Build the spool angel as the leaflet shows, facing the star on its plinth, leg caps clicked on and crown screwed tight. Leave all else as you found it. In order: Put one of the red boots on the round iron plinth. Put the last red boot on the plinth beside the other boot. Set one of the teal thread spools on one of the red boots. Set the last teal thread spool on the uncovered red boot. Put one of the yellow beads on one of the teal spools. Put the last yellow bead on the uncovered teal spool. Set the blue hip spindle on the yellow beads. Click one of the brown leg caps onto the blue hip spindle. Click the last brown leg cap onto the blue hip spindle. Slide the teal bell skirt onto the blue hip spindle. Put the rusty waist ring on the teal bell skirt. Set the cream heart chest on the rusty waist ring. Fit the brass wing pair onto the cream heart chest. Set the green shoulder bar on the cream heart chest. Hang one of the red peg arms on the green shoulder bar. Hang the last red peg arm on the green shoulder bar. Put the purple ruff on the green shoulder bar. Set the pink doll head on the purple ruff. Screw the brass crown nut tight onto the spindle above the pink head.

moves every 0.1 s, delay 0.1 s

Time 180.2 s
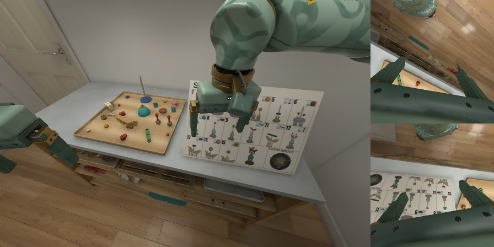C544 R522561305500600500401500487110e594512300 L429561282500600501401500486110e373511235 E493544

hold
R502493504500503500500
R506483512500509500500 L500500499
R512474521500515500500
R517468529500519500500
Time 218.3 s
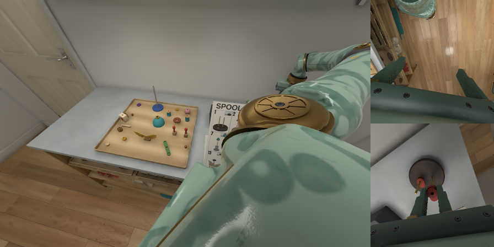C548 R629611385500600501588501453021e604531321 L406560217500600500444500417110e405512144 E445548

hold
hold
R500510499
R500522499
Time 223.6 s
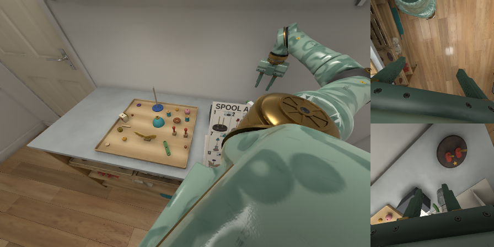C548 R596588391500600501580500440041e605544319 L406560217500600500444500417110e405512144 E445548

R437488506500509500500e487497520
R435493505500510500500
R433501502499510501500
R433507500500509501500
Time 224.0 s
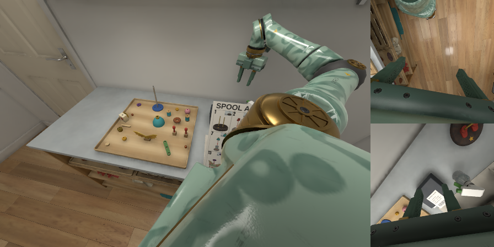C548 R570583393501600501571500429041e600543326 L407559217500600500444500417110e405512144 E445548

R434514498500509501500
R436518496500509501500
R437523493500509501500
R439527491500508500500
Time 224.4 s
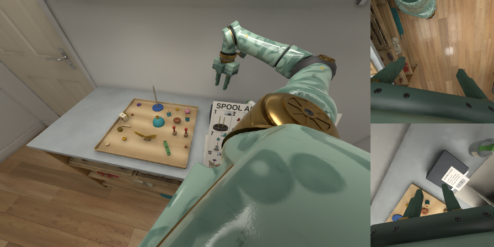C548 R543589392500600501561500421041e592544336 L407559217500600500444500417110e405512144 E445548

R441532488500509501500
R444535486500509501500
R450540482500509501500
R455544480500508501500
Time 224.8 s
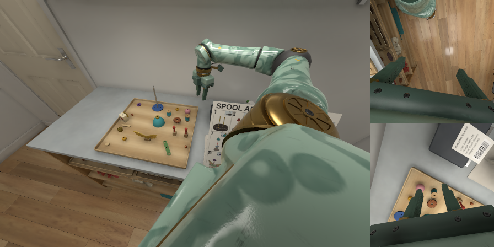C548 R519603387501600500550500414041e581542345 L407559217500600500444500417110e405512144 E445548

R462545481500507501500
R471541485500506501500
R483533491500504501500
R494524496e489500505
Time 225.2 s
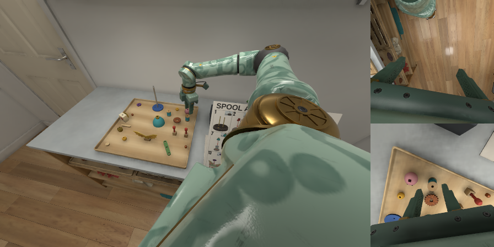C548 R505620379501600500542500409041e569542351 L407560217500600500444500417110e406512144 E445548

R500513500
hold
hold
R500499500
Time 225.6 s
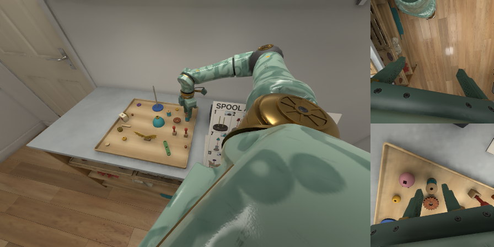C548 R504625379500600500541500409041e566542353 L406560217500600500444500417110e405512144 E445548

R500501500
R499511500
R499521501
R499524501
R500520500
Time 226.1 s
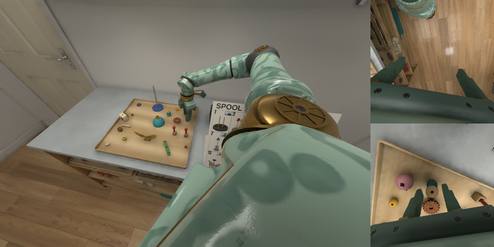C548 R503631379500600500541500409041e564543353 L407560217500600500444500417110e405512144 E445548

R500514499
R501509500
hold
R500501500
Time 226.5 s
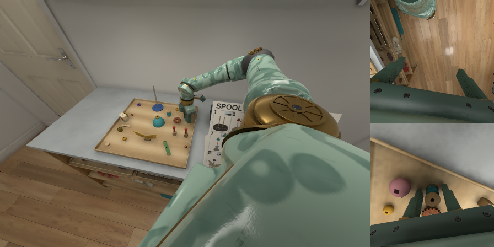C548 R503637379500600500541500409041e561545354 L406560217500600500444500417110e405512144 E445548

hold
R500499499500500500479
hold
hold
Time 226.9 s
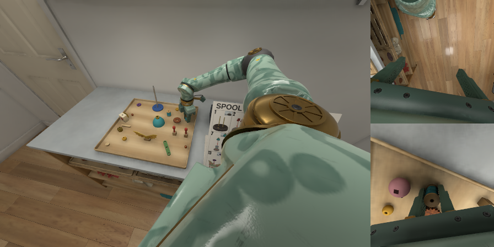C548 R503637379500600500541500409026e561545354 L406560217500600500444500417110e405512144 E445548

hold
R500495500500500500493
R500486500
R500477500
R501471500
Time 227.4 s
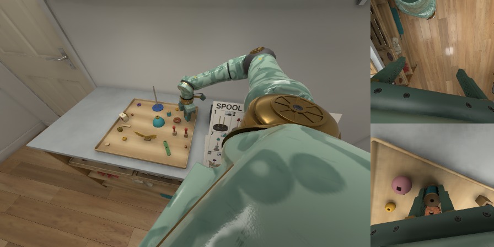C548 R503633379500600500541500409026e562544354 L407560217500600500444500417110e405512144 E445548

R500476500
R500488499
R500497500
hold
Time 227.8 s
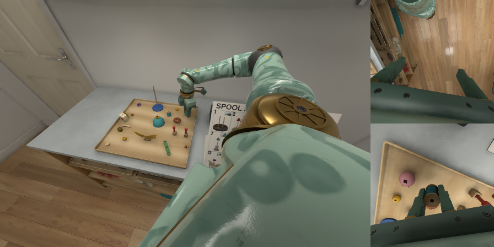C548 R503625379500600500541500409026e565543353 L406560217500600500444500417110e405512144 E445548

hold
hold
R511491504500502500500
R523481510500505500500
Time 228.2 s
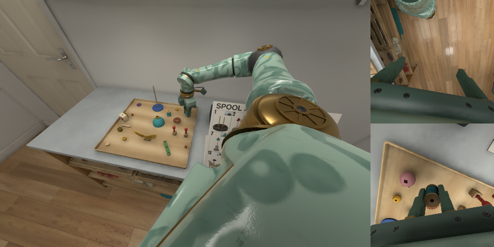C548 R504625379500600500541500409026e565543353 L407560217500600500444500417110e405512144 E445548

R537473516500507500500
R547470519500508500500
R553470520500510500500
R556472520500510500500
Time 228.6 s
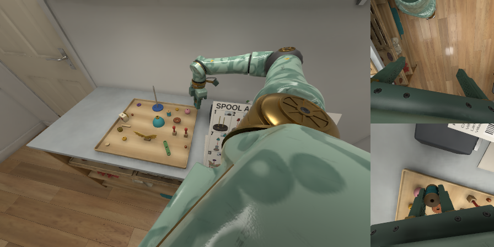C548 R520614387499600500532500405026e577542347 L406560217500600500444500417110e405512144 E445548

R559476518500510499500e528507477
R562481516500510499500e526508478
R564486514500510499500
R566490512501510499500
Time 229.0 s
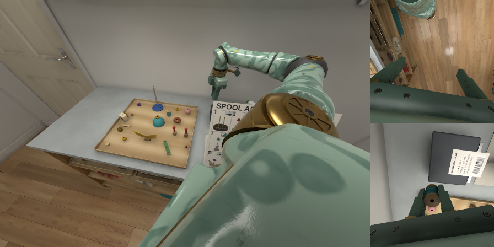C548 R544605394499600500517500402026e589545338 L407560217500600500444500417110e405512144 E445548

R566494508501510499500
R567496505500510499500e517502481
R567498500500509499500e516503480
R566500496500509499500e515502479
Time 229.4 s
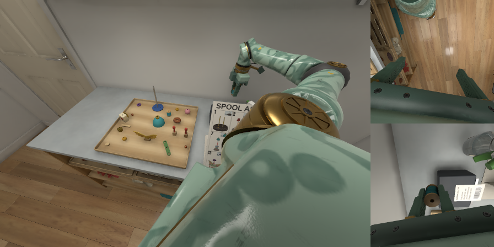C548 R571602397499600500503500400026e597546330 L406560217500600500444500417110e405512144 E445548

R567502493501510499500e514502481
R566503490501510499500
R563504488500509499500
R559504486500509499500
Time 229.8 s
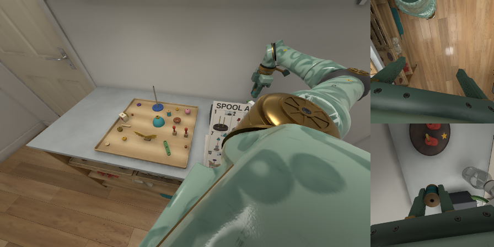C548 R599603394500600501490501401026e603546322 L407559217500600500444500417110e405512144 E445548

R546504488500507500500
R534503491500505500500
R518501495
Re501503498
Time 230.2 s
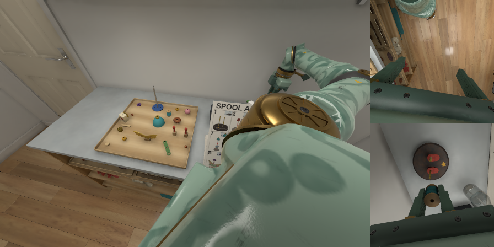C548 R617605390500600501481500402026e606545318 L407559217500600500444500417110e405512144 E445548

hold
hold
hold
hold
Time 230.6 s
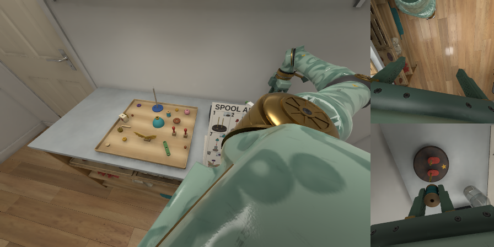C548 R616607390500600501481501402026e605548318 L406561217500600500444500417110e405513144 E445548

Re500494500
Re500485501
Re500480502
Re500480502
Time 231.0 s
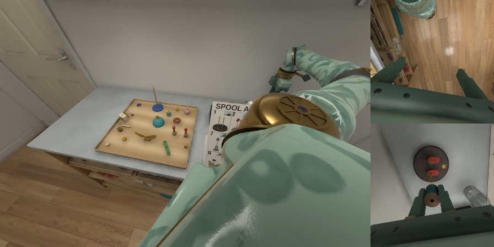C548 R617606390500600500481500402026e606544318 L406560217500600500444500417110e405512144 E445548

Re499481502
Re497481503
hold
hold
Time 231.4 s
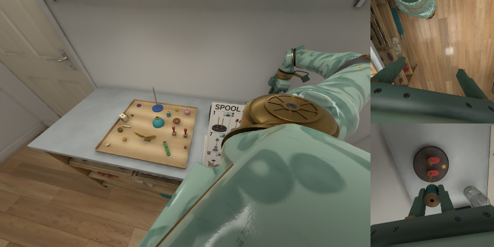C548 R616607390500600501481501402026e605537319 L406561217500600500444500417110e405513144 E445548

hold
hold
hold
hold
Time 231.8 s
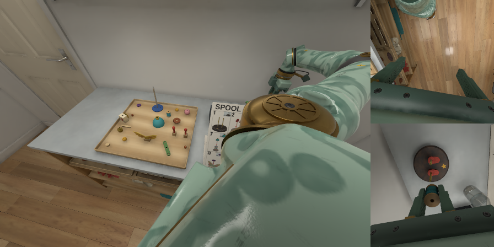C548 R616607390500600501481501402026e605536320 L406561217500600500444500417110e405513144 E445548

R502501500
R503503500
R504504499
R504504499
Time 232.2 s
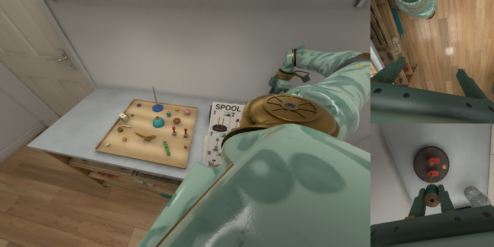C548 R617607390500600501481500402026e605536320 L406561217500600500444500417110e405513144 E445548

R504503499
R503503500
R503504500
R503504499
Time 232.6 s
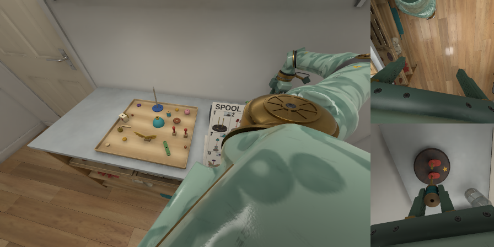C548 R619609390500600501481501402026e605537320 L406561217500600500444500417110e405513144 E445548

R503504499
R502504499
R501505500
R501505500
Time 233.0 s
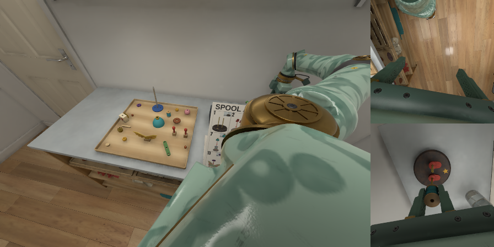C548 R620611390500600501481501402026e604538320 L406561217500600500444500417110e405513144 E445548

R501505500
R500504500
hold
hold
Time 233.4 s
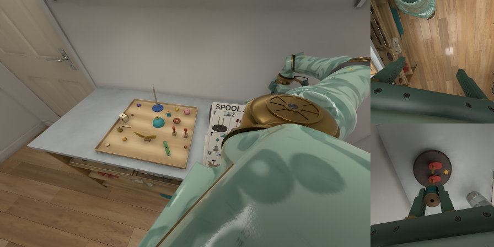C548 R620613390500600501481501402026e604539321 L406561217500600500444500417110e405513144 E445548

R500502499
R500509499
R500517500
R500523500
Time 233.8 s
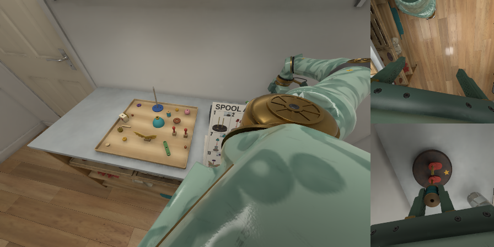C548 R620615390500600501481501402026e604540321 L406561217500600500444500417110e405513144 E445548

R500525500
R500523499
R500520499
R501515499
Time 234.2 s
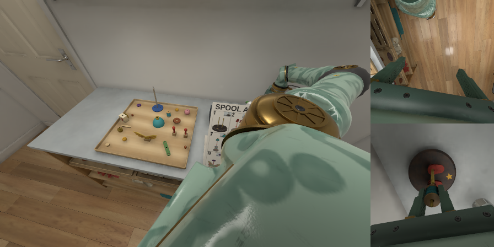C548 R620625390500600501481501402026e603545323 L406561217500600500444500417110e405513144 E445548

R501509499
R500504499
R500501499500500500510
R500500499500500500508
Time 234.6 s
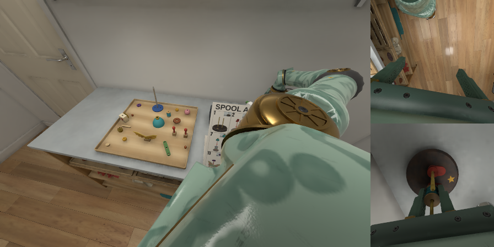C548 R620629390500600501481501402026e602547324 L406561217500600500444500417110e405513144 E445548

hold
R500500500
hold
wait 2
R500491500
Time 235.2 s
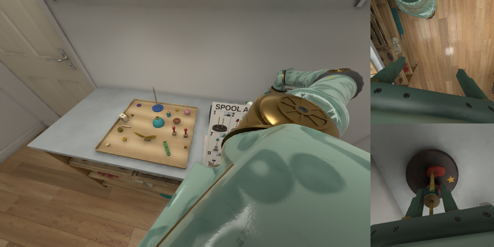C548 R620629390500600501481501402034e602547324 L406561217500600500444500417110e405513144 E445548

R500483500
R500476500
R498473500e505488493
R489471503500499500500e504487494
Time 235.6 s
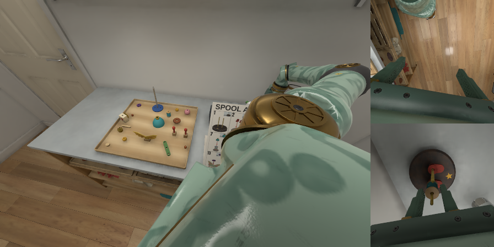C548 R620622390500600501481501402034e603544323 L406561217500600500444500417110e405513144 E445548

R477471507500497500507e502487496
R461474512500495500500
R451479514500494500500
R464489510
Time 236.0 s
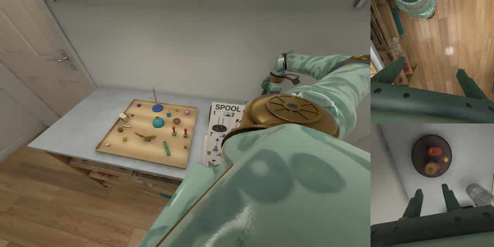C548 R608611393500600501486501401041e604539322 L406561217500600500444500417110e405513144 E445548

R486496503
hold
hold
hold
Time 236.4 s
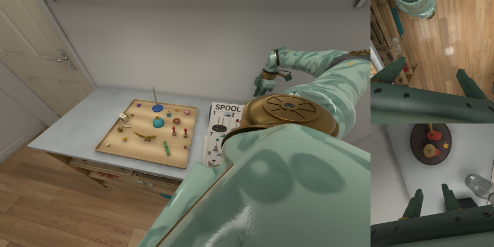C548 R601609395500600501488501401041e602537323 L406561217500600500444500417110e405513144 E445548

hold
R500500500e501505499
Re502512498
Re502516498
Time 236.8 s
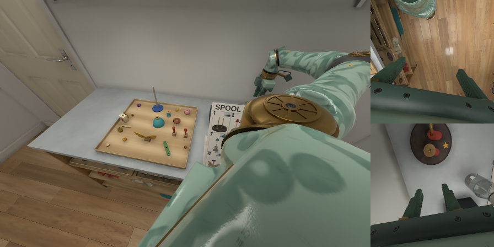C548 R601609395500600501488501401041e603538323 L406561217500600500444500417110e405513144 E445548

R500500500e502519496
R500500500500499500500e501520497
Re500519499
Re500517499
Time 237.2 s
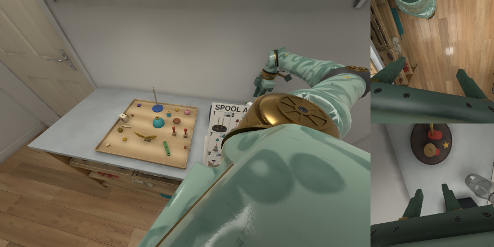C548 R601609395500600501489501401041e603545322 L406561217500600500444500417110e405513144 E445548

hold
hold
hold
R485497504500498500500
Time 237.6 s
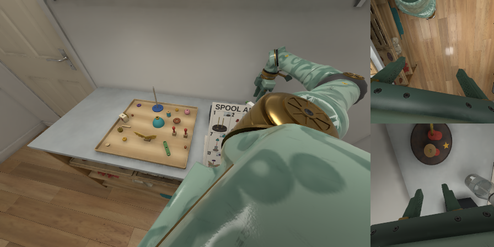C548 R602609395500600501489501401041e603549322 L406561217500600500444500417110e405513144 E445548

R469493508500496500500
R453490511500495500500e491497515
R443490512500493500500e486498519
R436492512500492500500e482499523
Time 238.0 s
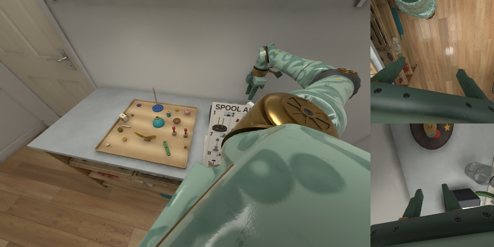C548 R588606398500600501494501400041e601548325 L406561217500600500444500417110e405513144 E445548

R434495511499492500500
R433499508499492501500
R433503506500492501500
R433505504500492501500
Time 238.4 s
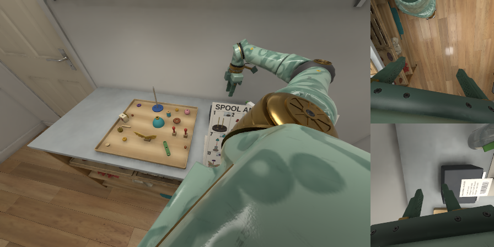C548 R560605402500600500506500400041e593546335 L406561217500600500444500417110e405513144 E445548

R433507501500492500500
R433509498500492500500
R433510496500492501500
R434511494500492501500
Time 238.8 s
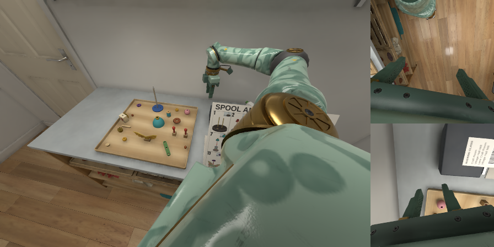C548 R532608402501600500517500402041e580543346 L406561217500600500444500417110e405513144 E445548

R434512491500492501500
R435514489500492501500e456493518
R435514487500492501500
R436514487500492501500
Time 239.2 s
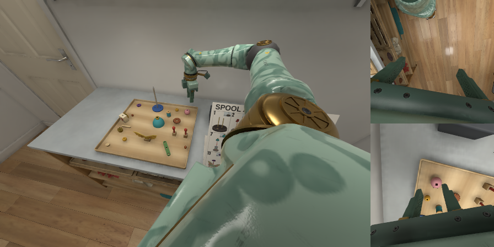C548 R504613398501600500529500404041e562540354 L406561217500600500444500417110e405513144 E445548

R437516486500492500500
R443518487500493501500
R452520488500494501500
R471521493500496501500
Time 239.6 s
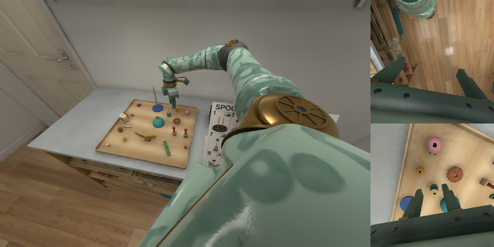C548 R480620392500600499539499408041e541541358 L406561217500600500444500417110e405513144 E445548

R488519497
R498511500
hold
R501500501
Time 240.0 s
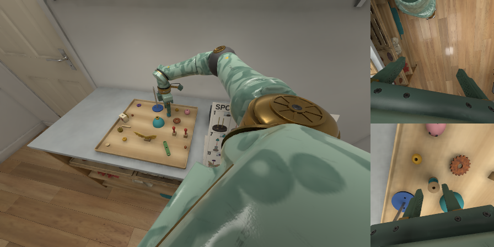C548 R474627390500600499541500409041e533545358 L406561217500600500444500417110e405513144 E445548

hold
R501501500
R501510498
R501520497
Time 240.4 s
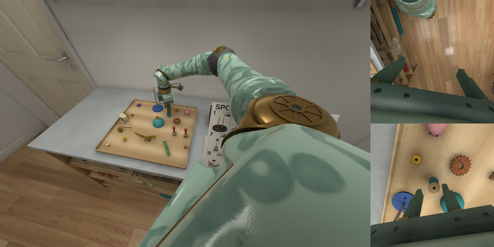C548 R474627390500600500541500409041e533545358 L406561217500600500444500417110e405513144 E445548

R501523498
R501519499
R500513499
R500509499
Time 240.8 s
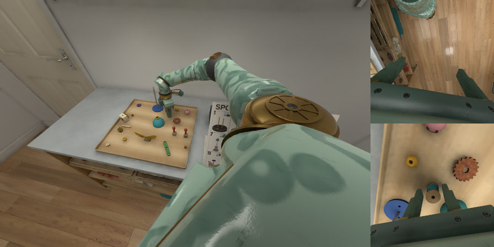C548 R474636390500600499541500409041e531549357 L406561217500600500444500417110e405513144 E445548

hold
R501501500
hold
R501499500501500500479
hold
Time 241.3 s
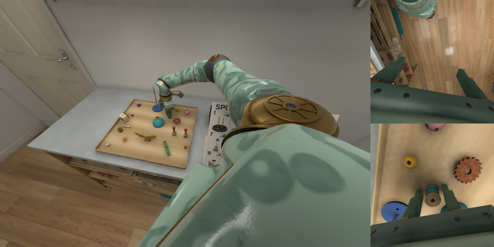C548 R474638390500600500541500409041e531550357 L406561217500600500444500417110e405513144 E445548

R500500500500500500500
hold
R500495500
R500486499500500500493
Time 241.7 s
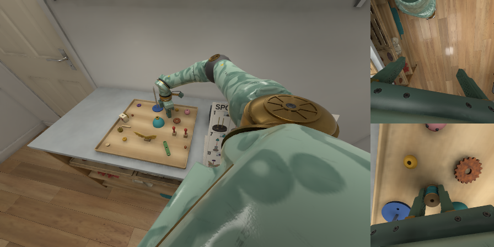C548 R474638390500600500541500409026e531550357 L406561217500600500444500417110e405513144 E445548

R500477500
R500471500500500500504
R500475499
hold
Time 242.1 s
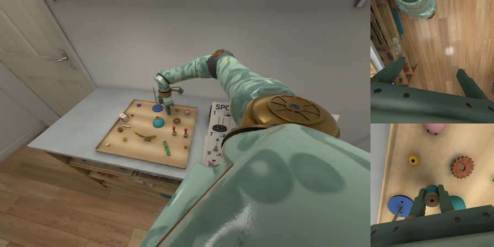C548 R474630390500600500541500409026e533546358 L406561217500600500444500417110e405513144 E445548

R501497500
hold
hold
hold
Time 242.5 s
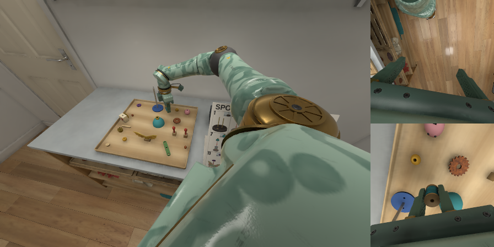C548 R474627390500600500541500409026e534545358 L406561217500600500444500417110e405513144 E445548

hold
R512495500500501500500
R526490500500503500500
R543483500500505500500
R554480501500507500500
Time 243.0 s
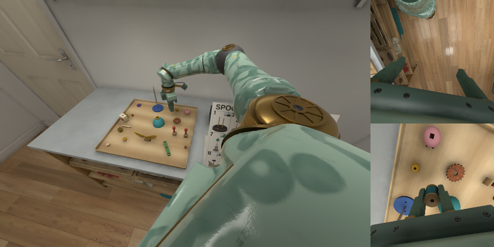C548 R481624390500600500539500408026e540543358 L406561217500600500444500417110e405513144 E445548

R560479501499507500500
R563479501499507499500
R564479502499508499500
R565480503499508499500
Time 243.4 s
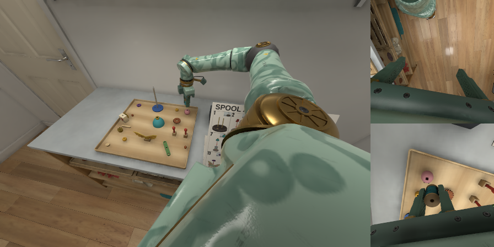C548 R506615391500600500529500404026e562541354 L406561217500600500444500417110e405513144 E445548

R565482504500508500500
R565483505500508500500
R565484506500508499500e535510473
R565486508499507499500e530512474
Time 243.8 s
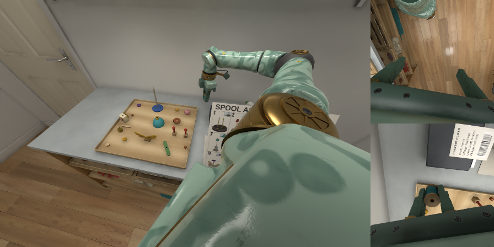C548 R532608393499600500518500402026e583543344 L406561217500600500444500417110e405513144 E445548

R566490509500507499500e525510477
R566492509500508499500
R567493507500508499500
R568494505500508499500
